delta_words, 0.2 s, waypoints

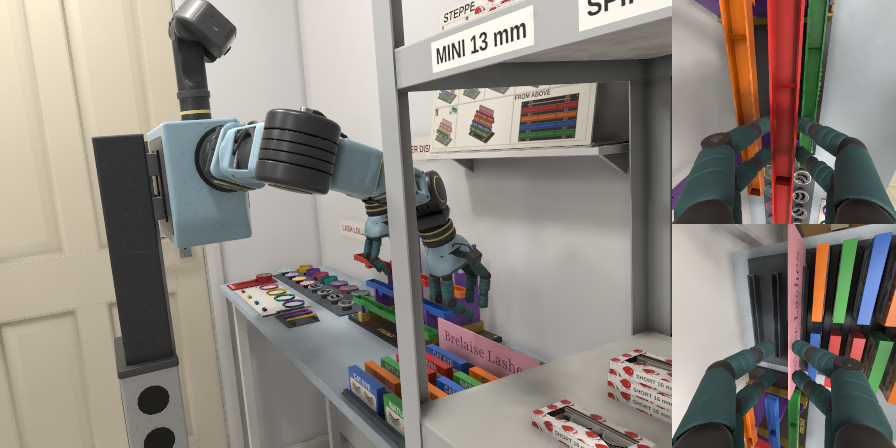R 208 294 909, 34 93 16, -85 38 -38, 16, tips 19 -16 131, 19 16 131, -19 16 131, -19 -16 131. L 104 297 1263, 12 99 6, -90 14 -41, 21, tips 19 19 130, 19 -18 131, -19 -18 130, -19 19 131. Base. Camera 451, -1 14 99, 100 9 0

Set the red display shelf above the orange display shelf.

R right 0 tipaway 0 open 1t500500500i500501500m500501500r500499500 L right 59 up 33 near 11 tipaway 0 close 15t500488495i500520492m500517493r500482492
